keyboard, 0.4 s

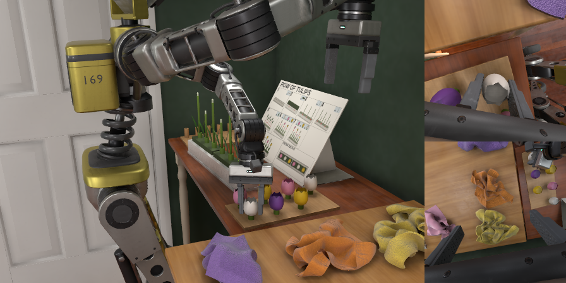R 265 154 837, -8 100 -3, -29 0 96, 110. L 82 507 983, -3 98 -17, -98 0 18, 38. Base. Camera 546, -1 31 95, 100 4 0

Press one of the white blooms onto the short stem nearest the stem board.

L> r23 x38
